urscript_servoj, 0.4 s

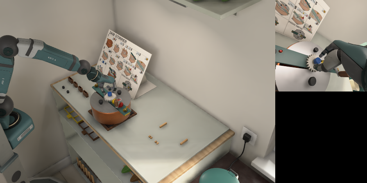R joints 47 15 112 14 0, 446 -388 174, 1 -2 -100, 69 -73 2, 19, tips 16 22 125, 15 70 125, 7 44 74. Torso joints 624. Base. Camera -647 -1158 1270, 68 37 -64, 45 -89 -4
servoj([0.8158, 0.2672, 1.9557, 0.2526, -0.0011])
rq_move(203)
set_thumb([0.016, 0.022, 0.125])
set_index([0.015, 0.070, 0.125])
set_middle([0.007, 0.044, 0.074])
set_torso([0.624])
set_base([0.000, 0.000, 0.0000])

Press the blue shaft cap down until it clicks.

servoj([0.8158, 0.2778, 1.9623, 0.2360, -0.0011])
rq_move(207)
set_thumb([0.015, 0.024, 0.125])
set_index([0.015, 0.069, 0.125])
set_base([0.000, 0.000, -0.0002])
